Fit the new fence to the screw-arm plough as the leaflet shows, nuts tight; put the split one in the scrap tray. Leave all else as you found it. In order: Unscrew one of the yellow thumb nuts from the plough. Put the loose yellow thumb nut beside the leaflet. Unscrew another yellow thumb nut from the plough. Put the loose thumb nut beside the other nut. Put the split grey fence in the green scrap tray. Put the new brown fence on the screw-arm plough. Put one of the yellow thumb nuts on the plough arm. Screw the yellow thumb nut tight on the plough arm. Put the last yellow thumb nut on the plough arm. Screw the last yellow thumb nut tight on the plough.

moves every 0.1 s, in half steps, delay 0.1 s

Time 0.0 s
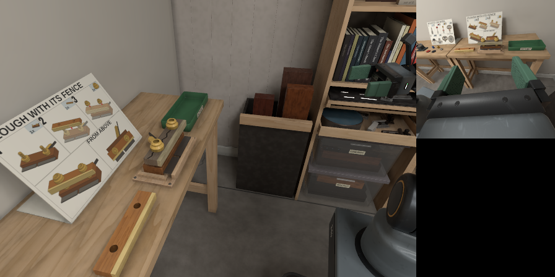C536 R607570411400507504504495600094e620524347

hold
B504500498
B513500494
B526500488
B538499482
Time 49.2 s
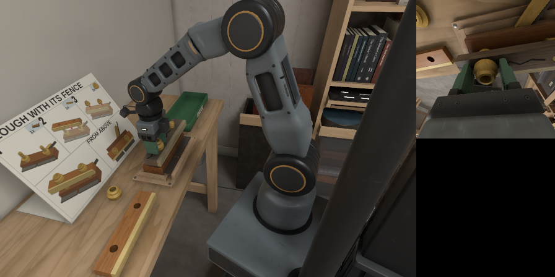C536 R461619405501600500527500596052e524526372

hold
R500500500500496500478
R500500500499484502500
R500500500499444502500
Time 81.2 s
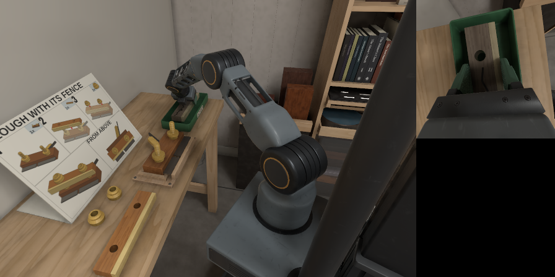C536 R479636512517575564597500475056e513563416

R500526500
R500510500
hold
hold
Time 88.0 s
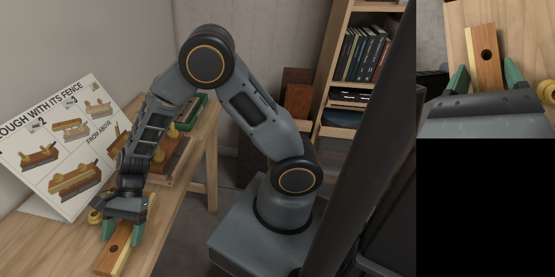C536 R446641337486575435402500521069e504536364

hold
hold
hold
hold
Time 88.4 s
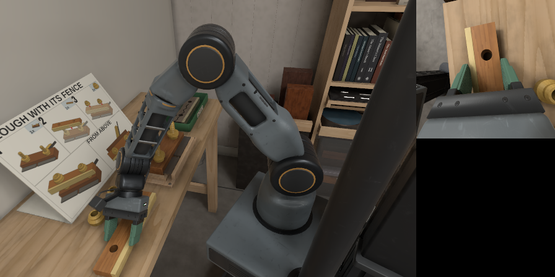C536 R446641337486575435402499521056e504536364

hold
R500488500
R500468500
R500438500
R499410502
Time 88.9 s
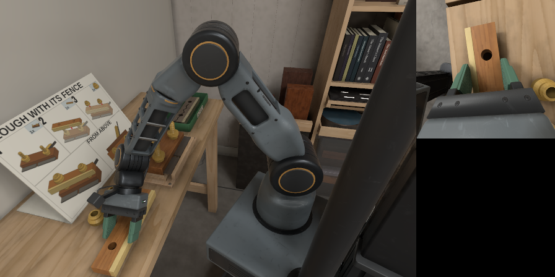C536 R446632337486575435402500521056e508533363

R500392504500502500500
R501382510
R507392530
R514414564501502498500
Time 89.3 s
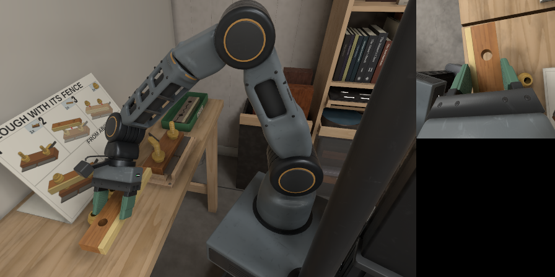C536 R448609342485575435402499522056e523525362

R520442591
R525472609
R528494616498500499500
R529502618498502499500
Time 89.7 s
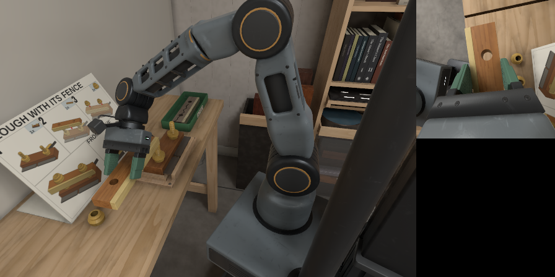C536 R452603362485575435403500523056e528524367

R527502620
R529502621
R530502619503502499500
R529502618
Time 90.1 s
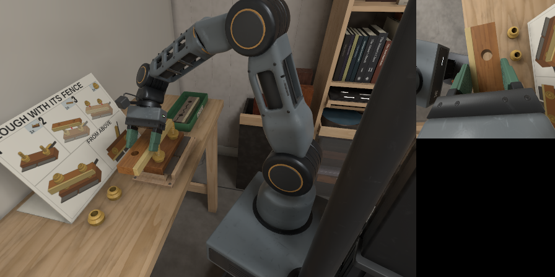C536 R459603390484575436403500525056e527526376

R527506613
R524514606500500500500
R520522580
R511532543
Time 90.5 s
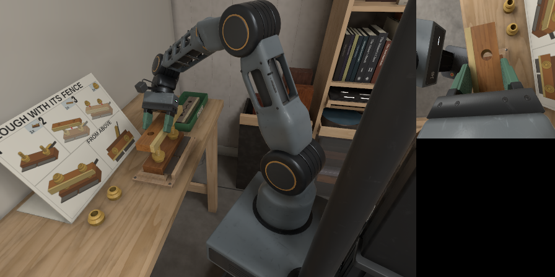C536 R464606410484575436403500525056e524530386

R503532514500500500500
R501518503
R501506503
hold
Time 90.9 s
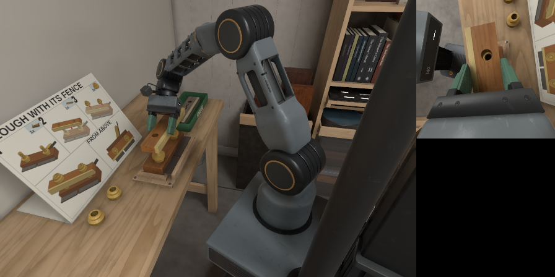C536 R464609411484575436403500525056e523532389

R500500500
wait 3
R500502500
R500506500
R500510500
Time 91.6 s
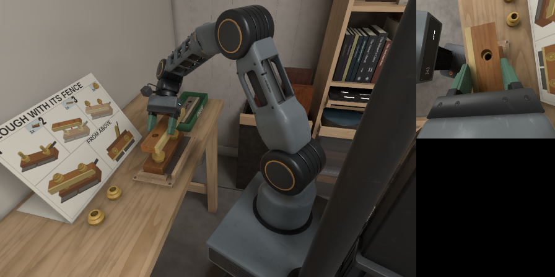C536 R464610411484575436403500525056e522532389

R500510500
R500510500
R500510500
R498510499
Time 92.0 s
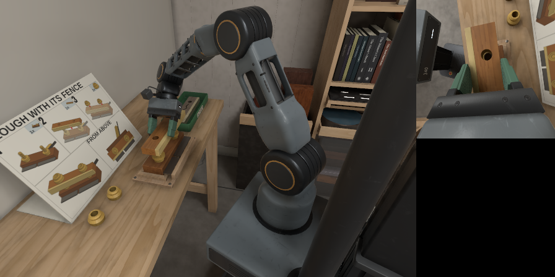C536 R464613411484575436403500525056e522533390

R498510499
R500510500
R502510501
R502510501
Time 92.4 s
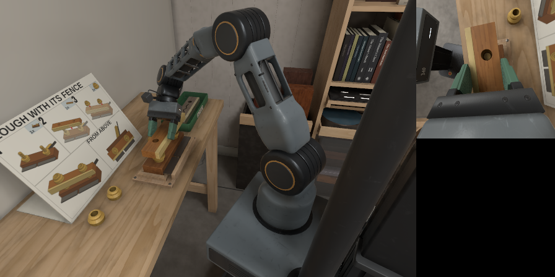C536 R464615410484575436403500525056e521534390

R500510500
R500510500
R500510500
R500510500
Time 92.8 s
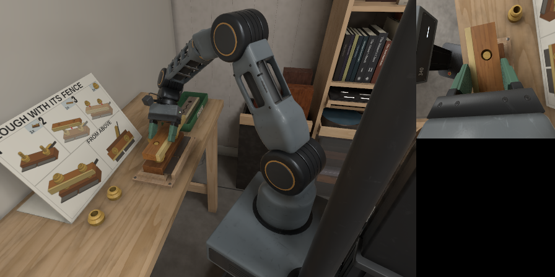C536 R464617410484575436403500525056e520534391

R500512500
R500512500
R502510501
R502510501
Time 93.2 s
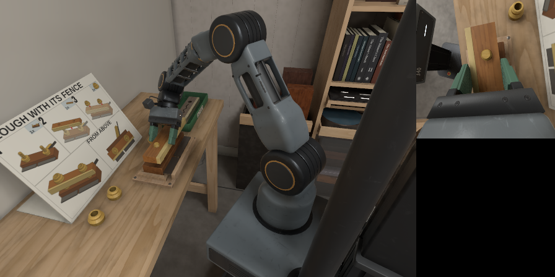C536 R464620410483575436403500525056e519535392

R500510500
R500510500
R500510500
hold
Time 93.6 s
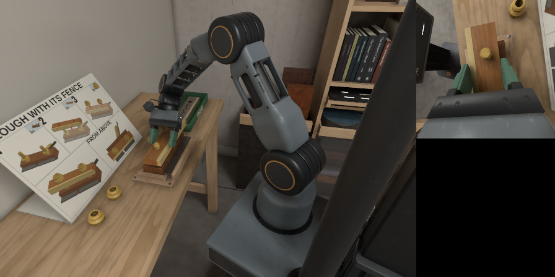C536 R464622410483575436403500525056e519536393

R500506500
hold
hold
R499500502500500500500
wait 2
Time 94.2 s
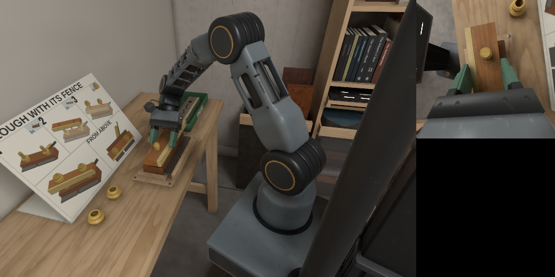C536 R464622411483575436403499525056e519536393

R500500500
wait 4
R500500500500500500512
hold
hold
hold
R500498500
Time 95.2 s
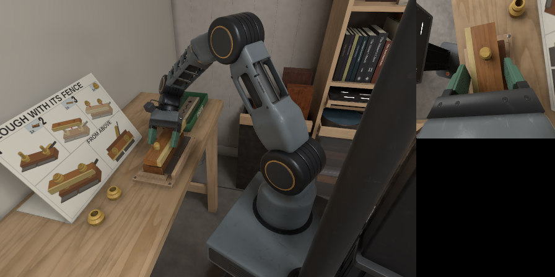C536 R464622410483575436403499525068e519536393

R500486500
R500466500501500498500
R500438500505492503500
R498414499512482510500
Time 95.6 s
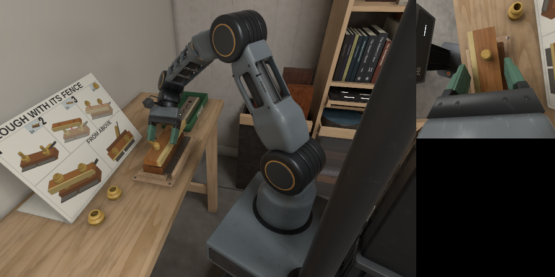C536 R464615411484576437403499523068e521533390

R479412481525466521500
R455426459535452527500
R433458438539442528500
R422486429539440525500
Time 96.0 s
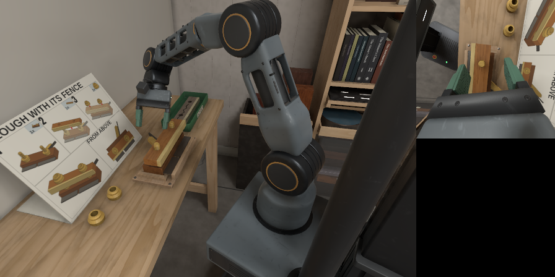C536 R453600401489588454404478482068e524528379

R417502423536438521500
R417506423537436519500
R420522425535434516500
R426542431534434510500
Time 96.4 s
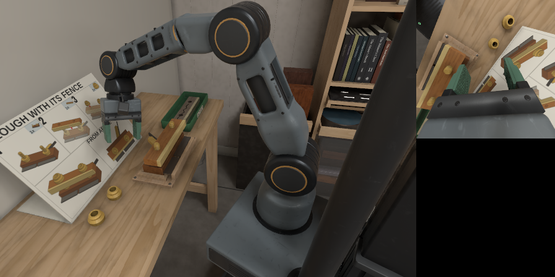C536 R438602386494596473424477439068e516529371

R443572449533432507500
R462596466533432504500
R483606486528440501500
R496604500520454499500
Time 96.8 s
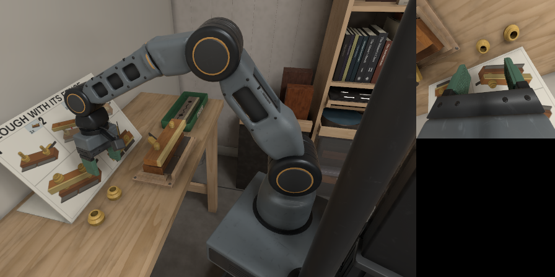C536 R428620378499600494463494407068e504536367

R502582504513472499500
R503554502
R502528501
R502512501500500500500
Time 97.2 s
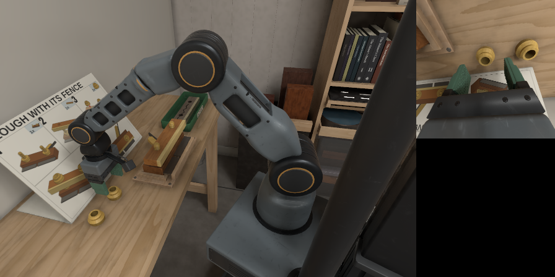C536 R429633378500600500475500403068e500540367

hold
hold
R500500500
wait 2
R500514500
R500530500
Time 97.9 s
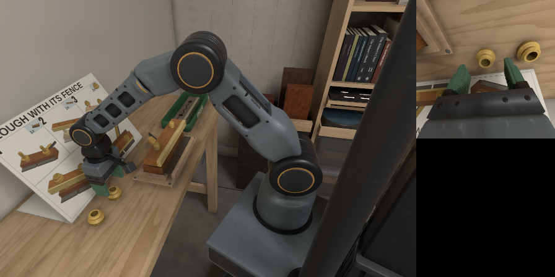C536 R429634378500600500475500403068e499540367

R503542499
R503542499
R500534500
R500524500
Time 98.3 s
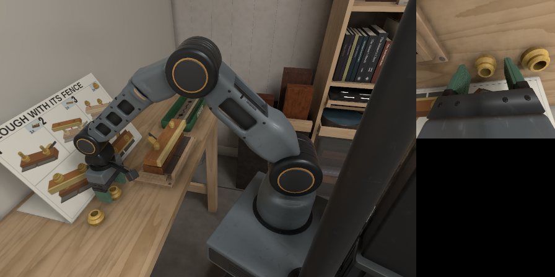C536 R429642378500600500475500403068e496544367

R500512500
hold
hold
hold
R500500500498500499462
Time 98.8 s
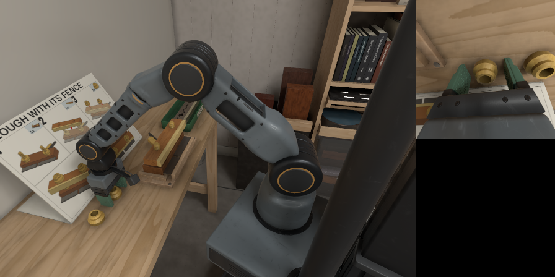C536 R429644378500600500475500403068e495544367

hold
R500500500500500500500
hold
hold
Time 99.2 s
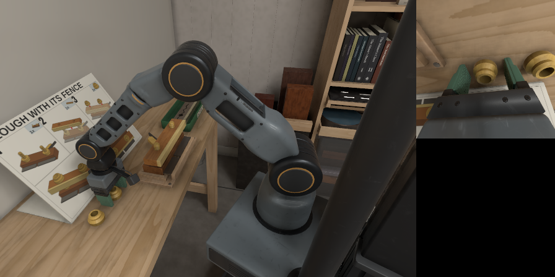C536 R429644378500600500475500403054e495544367

hold
hold
hold
R502488501
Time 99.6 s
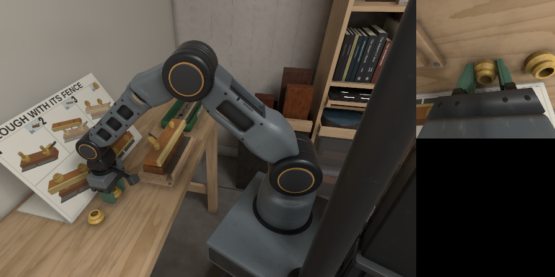C536 R429644378500600500475500403042e495544367

R500468500
R499440502500492500500
R499414502500476500500
R501394503500454500500
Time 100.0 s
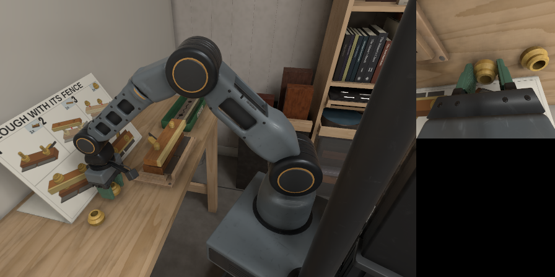C536 R429635378500600500480500402042e500540367

R503386507500428500500
R513390520498414499500
R528400542498408499500
R545426567500408500500
